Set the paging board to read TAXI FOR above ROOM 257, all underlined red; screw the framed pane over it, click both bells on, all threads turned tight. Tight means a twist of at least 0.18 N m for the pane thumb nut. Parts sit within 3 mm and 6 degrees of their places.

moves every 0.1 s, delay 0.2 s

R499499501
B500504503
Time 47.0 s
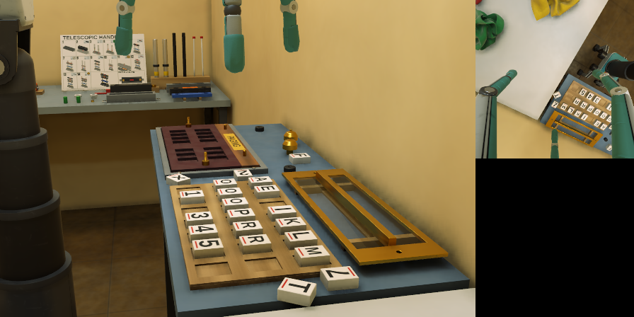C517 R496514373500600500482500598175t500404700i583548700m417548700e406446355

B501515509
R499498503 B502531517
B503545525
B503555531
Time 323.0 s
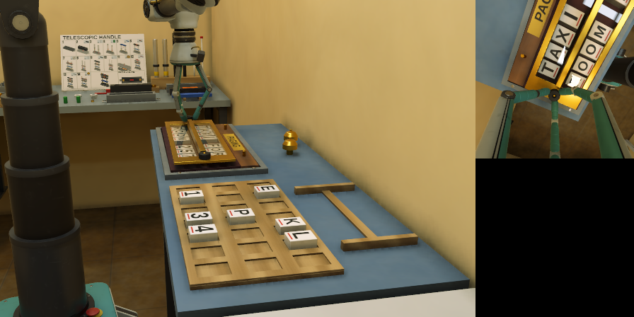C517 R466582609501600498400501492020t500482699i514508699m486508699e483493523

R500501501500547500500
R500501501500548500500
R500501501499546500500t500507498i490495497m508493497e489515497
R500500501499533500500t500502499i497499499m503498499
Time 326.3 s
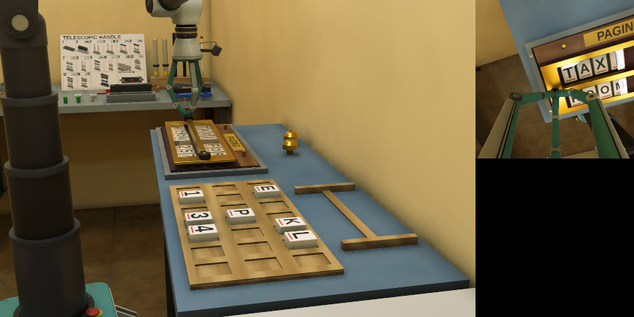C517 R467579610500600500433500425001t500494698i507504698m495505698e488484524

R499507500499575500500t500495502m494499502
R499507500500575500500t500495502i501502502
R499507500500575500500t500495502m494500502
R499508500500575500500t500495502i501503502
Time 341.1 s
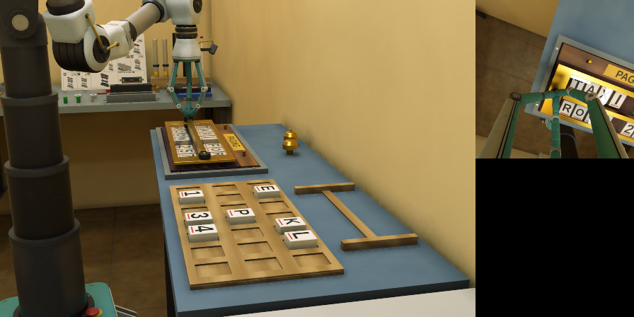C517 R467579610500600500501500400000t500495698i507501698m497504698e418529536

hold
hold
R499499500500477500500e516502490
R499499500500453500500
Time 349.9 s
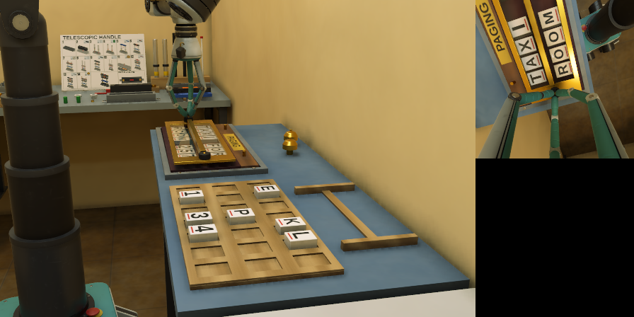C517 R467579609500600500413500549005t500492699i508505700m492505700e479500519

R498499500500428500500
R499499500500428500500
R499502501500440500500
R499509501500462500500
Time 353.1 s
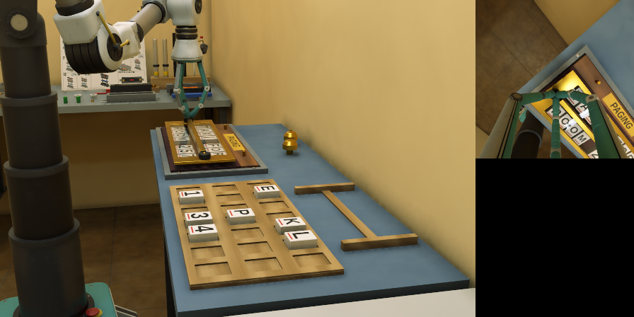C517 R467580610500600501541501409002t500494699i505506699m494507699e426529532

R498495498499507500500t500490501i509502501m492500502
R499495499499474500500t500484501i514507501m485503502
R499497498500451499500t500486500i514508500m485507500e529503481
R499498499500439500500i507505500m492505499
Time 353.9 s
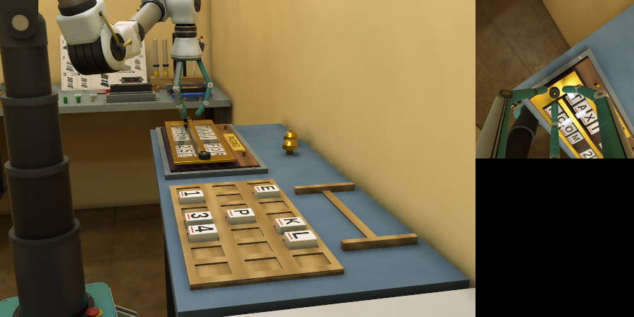C517 R467579610500600500567500426036t500476700i522513700m479512700e427529531

R499500499500434501500
R499500500500434501500e543486483
R499499500500433501500
R499499500500433501500
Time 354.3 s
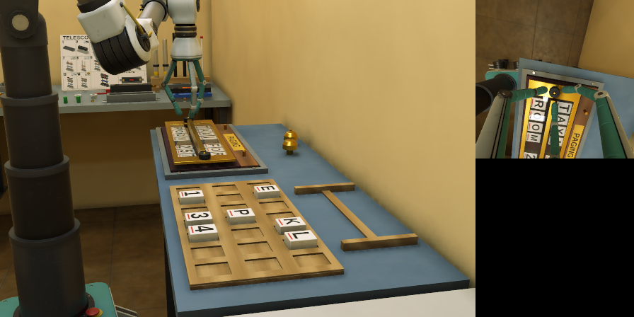C517 R467579609501600500600499495035t500476699i521512699m479512700e441527524

R499499500500433501500
R499500501500433501500
R499499500500445500500
R499499500500466500500
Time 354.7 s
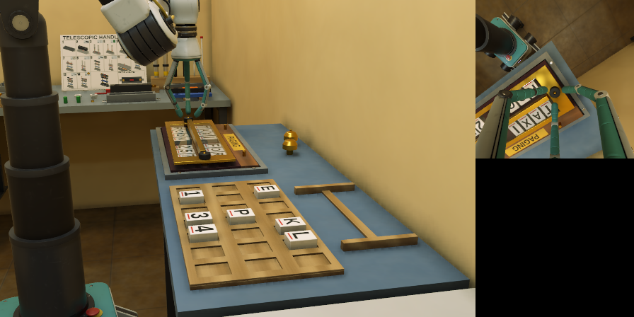C517 R467579609500600500575500567035t500476699i521512699m479512700e455521520

hold
hold
hold
R499500501
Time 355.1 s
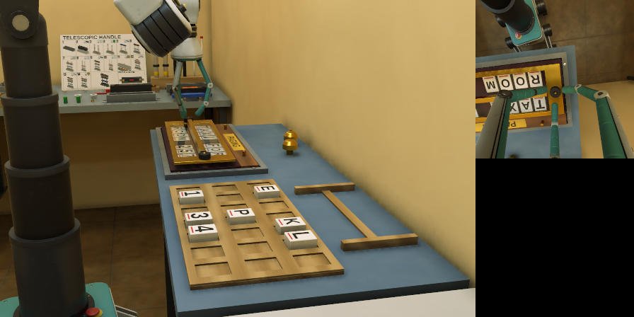C517 R467579609500600500543500590035t500476699i521512699m479512700e462516518

R499500501500496500500t500502500i498499500m503498499
R498499502500476500500t500504500i496498500m505497499e515488499
R498499502500453500500t500504500i496498500m505497500
R499499501500436500500t500504500i496498500m504498500
R499500500500433500500t500504500i496498500m504498500
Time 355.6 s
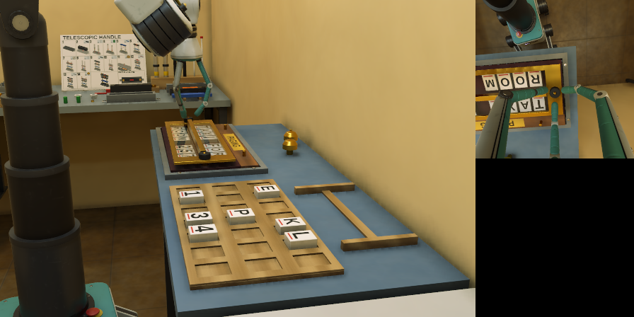C517 R466579609500600500536500593031t500478699i519511699m482511699e463515518

R498499500500451500500t500504500i496498500m504498500
R498500500t500504500i496497500m504498500
R498506500t500504500i497497500m504498500
R499511501500502500500t500504500i496498500m504497500
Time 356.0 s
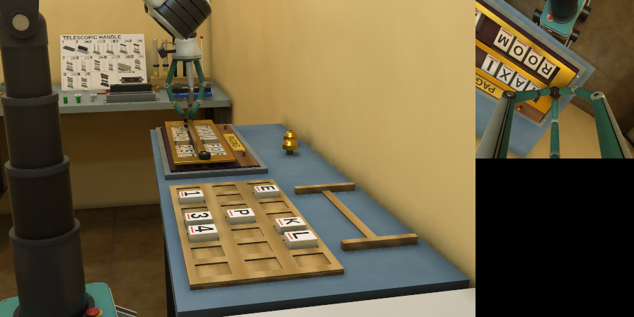C517 R466579610500600500467500595019t500483699i514509699m487508699e473507518

R499510501500523500500t500504500i496498500m503498500
R499508500499546501500t500500501i500501500m499501501
R498508499499564501500t500504499i494498498m503498499
R498508500499571501500t500507497i490496496m507496497
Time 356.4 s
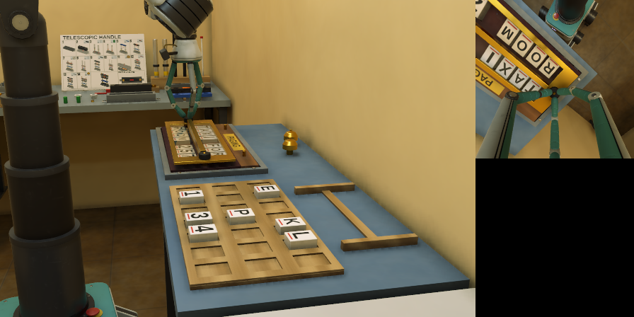C517 R466580610501600501466499594011t500487699i512505699m491505699e473507518

R497508500500574500500i490496497
R497508500500574500500t500507498e462527503
R497507500500574500500e461525505
R497507500499574500500e459523507
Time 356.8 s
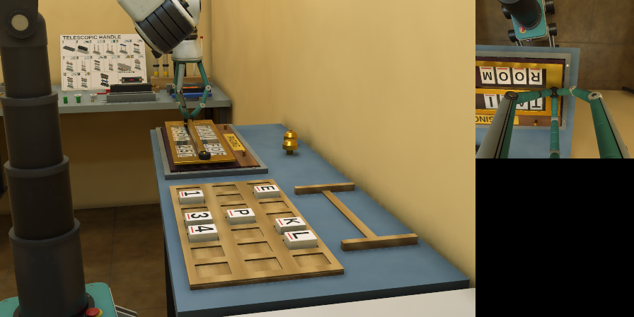C517 R467580610500600500540500592011t500487699i512505699m491505698e462516519

R497507500499575500500e456522510
R497507500500575500500e454520512
R498507499500575500500e453517513
R498507499500574500500e453514515
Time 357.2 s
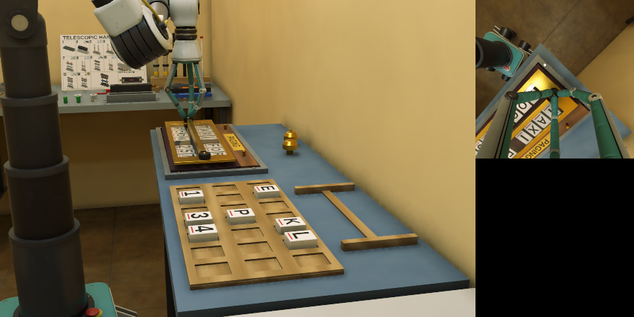C517 R466581610500600500595500531006t500488698i509508698m496503697e450523522

R498506499499574500500e453511518
R498505499499570500500e456508520
R497500499499551500500e468504516
R497494499499525500500t500504499i494495498
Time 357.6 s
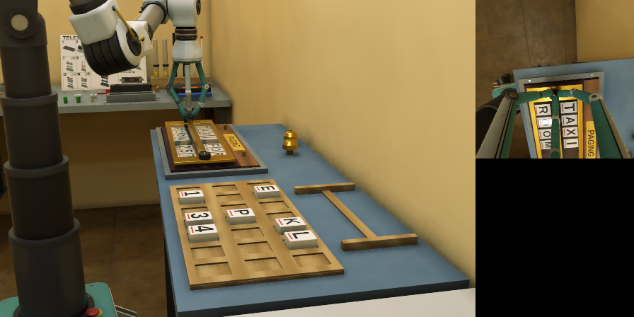C517 R467581610500600501586501449006t500489698i509508698m495505697e434528527

R498493499499488500500t500499500i497498499m498498500
R498494499499458500500t500490501i505504500m490505502
R499497499500438500500t500485502i513508502m485509503e541494481
R499499499500430500500t500488501i512507502m487508502
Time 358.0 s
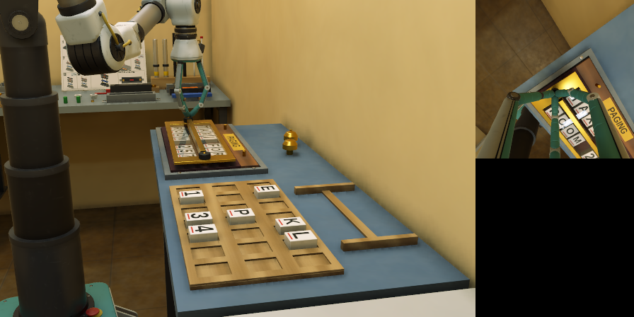C517 R466580610500600500562500421001t500492698i507503698m495503697e427529530

R499499500500428500500i507504501
R499499500500428500500
R499499500500428501500e546481485
R499499500500428501500
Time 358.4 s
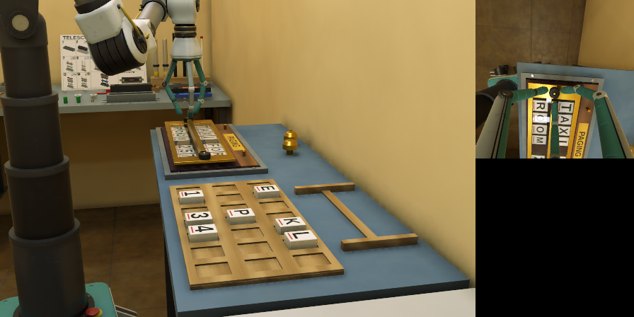C517 R466579610501600500599499485033t500476699i519511700m480512699e441527524

R499500500500428501500
R499500500500431501500
R499499500500451500500
R499499500500473500500
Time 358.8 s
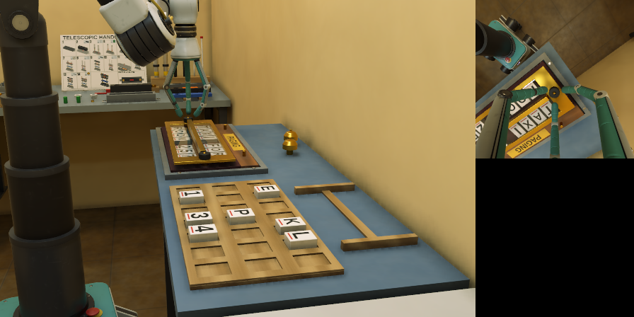C517 R466579610500600500577500564035t500476699i520512700m480512699e456520520

hold
hold
hold
hold
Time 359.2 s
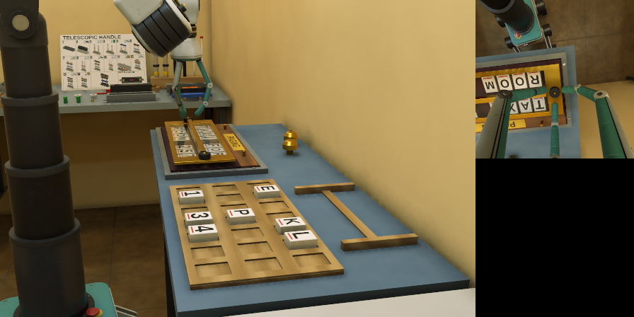C517 R466579609500600500543500590035t500476699i520512700m480512699e462516518

R499504501
R498509501
R498512501
R498510501
R498506501
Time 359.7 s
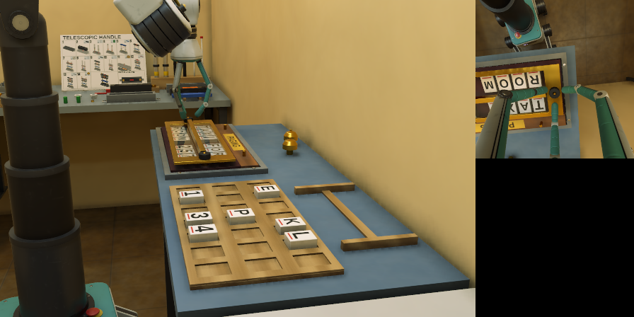C517 R466580610500600500543500590035t500476699i520512700m480512699e462516518

hold
hold
R499500500t500502500i497498500m502499500
Rt500504500i496497500m504497500
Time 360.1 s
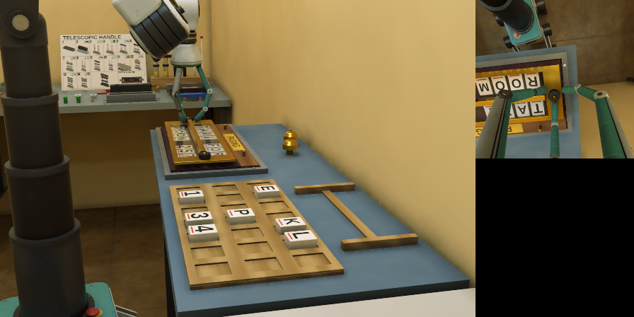C517 R466583610500600500543500590035t500476699i520512700m480512699e461517518

Rt500504500i496497500
Rt500504500i496498500m504498500
Rt500504500i499500500m504498500
Rt500506499i491495497m508496498
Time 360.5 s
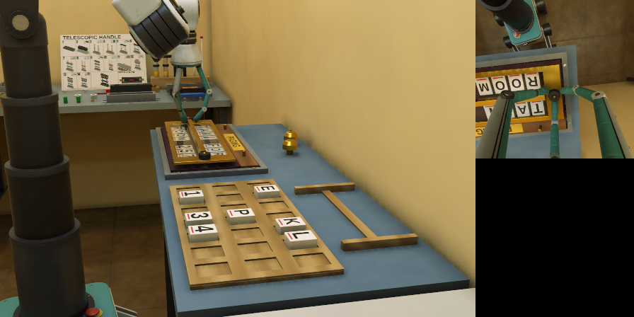C517 R466583610500600501543499590026t500480699i517510700m483510699e461517518

R499500500500502500500t500507497i488492495m510494496
R499500500500510500500t500510496i484490494m513492495
R499500500499520500500t500511497i483489494m513492495
R499499500499527500500t500512497i482489493m514492495e489507503
R498499501499530500500t500512497i480488493m515489495
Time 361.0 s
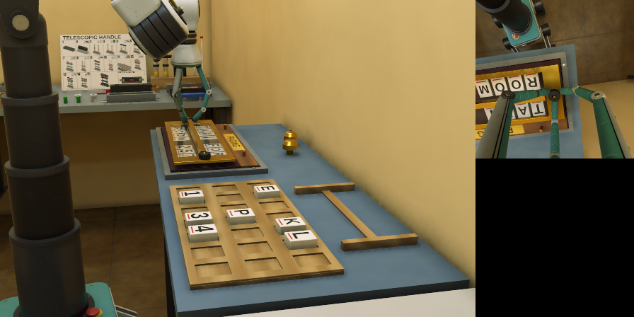C517 R466583610500600501548499588022t500483698i516510700m486509699e461517518

R499499501500531500500t500513496i478489492m515487494
R498499500500529500500t500514495i477491491m515485493
R498499500500521500500t500515495i476492491m515482492
Rt500516494i473493490m515480491
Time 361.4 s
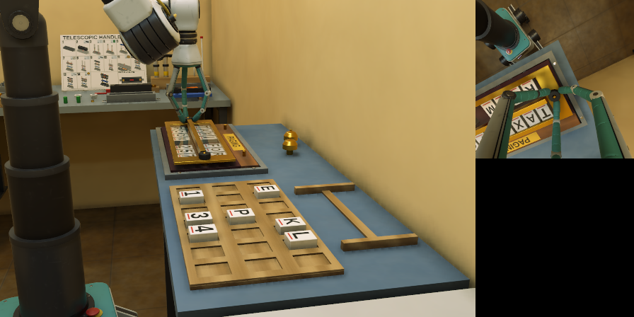C517 R466583610500600500575500566020t500484699i516506700m489512699e456520519

Rt500516494i471493489m516477490
Rt500518494i470494488m517475490
Ri468493488m517474489
Rt500519493i466493487m518472488
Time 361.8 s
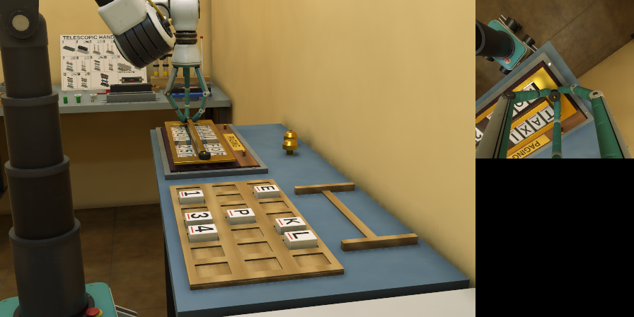C517 R466583610499600500583500556020t500484698i516505699m489513698e453522520

R499499500500505499500i466494487
R499499500500514499500
R499499500499517500500i466495487m518471488
R499499500499513500500
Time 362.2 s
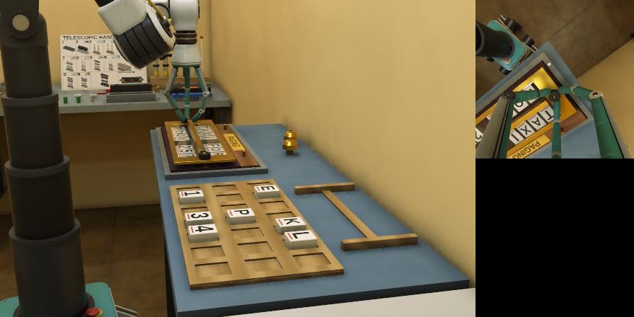C517 R466583610500600501584500554020t500484698i516505699m489512699e453522520

Ri465497486m517469487
hold
Rt501519493i464498486m516468487
hold
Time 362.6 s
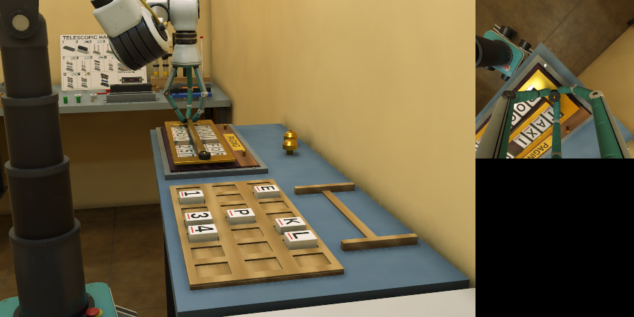C517 R466583610500600500590500543020t500484698i516505699m488512699e451523520

R499499499500502500500t501519493i464499486m517468487
R499499499499509500500
R499499499499516500500t501519493i464499486
R499500500499515499500t501519493i470496488m518469487
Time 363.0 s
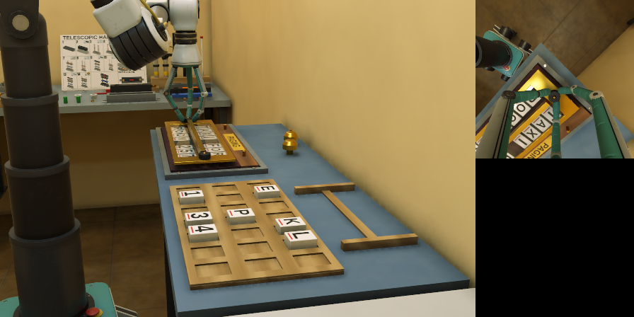C517 R466583610500600501591500542020t500484698i515506699m487511699e451523520

R499499499
Rt501521493i495479495m517474489
Rt501522493m520479489
R498499501500501500500t501521493i500484498
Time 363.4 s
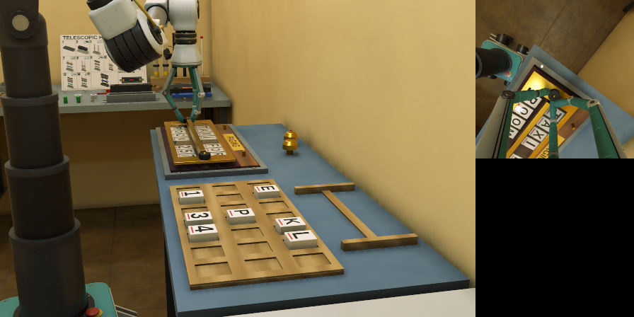C517 R466583609500600500596500529019t500483698i489511691m485505698e448524521

Rt501521493m518480490
Rt500511497i499494499m509490496
Rt500501500i499500500m499500500
Rt500499500i501500500m499500500
Rt500498500i502500500m499500499
Rt500498500i503500500m499499499
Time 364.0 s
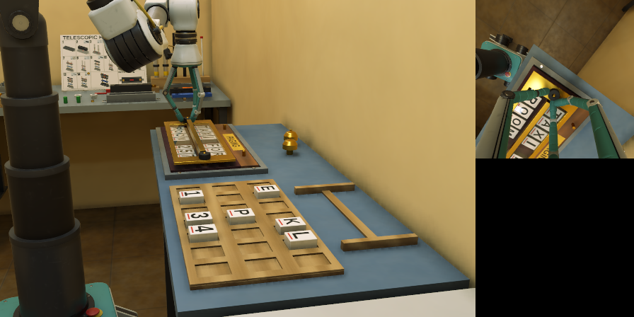C517 R466583609500600500596500528020t500482699i489511691m485505699e448524521

Rt500497500i503500501m498500500
Ri505501501m497500500
Rt500500499i506501502m496500500
Rt500502500
Ri506501502m496499500
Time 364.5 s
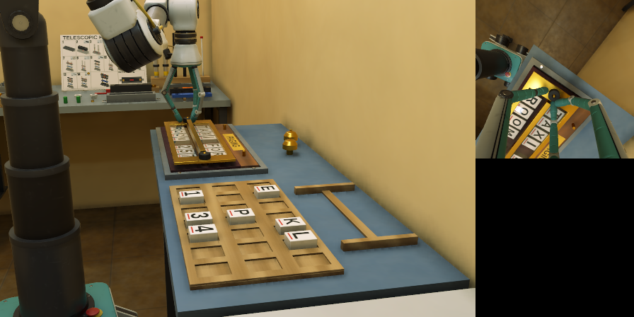C517 R466583610500600500596500528025t500477699i491513691m483508699e448525521

R499499501500493500500t500499500i518503505m495501500
R499498501500479500500t500497501i529503508m494503501e516492496
R499495501500464500500i533504509m495503501
R499492500500452500500i523498505m500503501
R499491500500449500500t500499500i504497501m502501500
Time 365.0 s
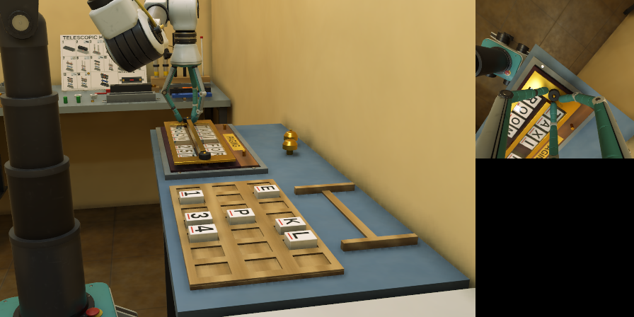C517 R466583610500600500593500536030t500478699i508516696m478509699e449524521

R499491500500450500500i495496499m503500500
R499493501500461501500i493498499m502500500
R499496501500477501500
hold
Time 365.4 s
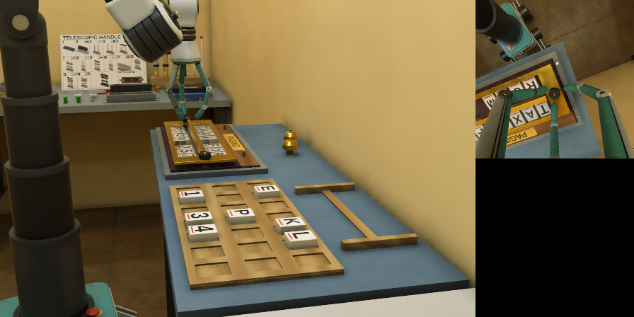C517 R466581609501600500560499580039t500476700i525513700m478512699e459518519

hold
hold
hold
R499503500
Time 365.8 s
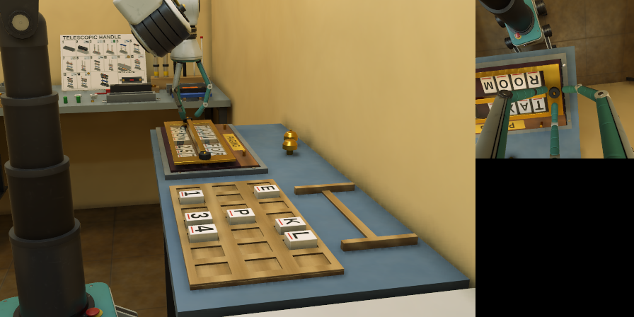C517 R466580610500600500543500590036t500476700i522512699m479512700e462516519

R498506500
R497508500
R498507500
R498505501
hold
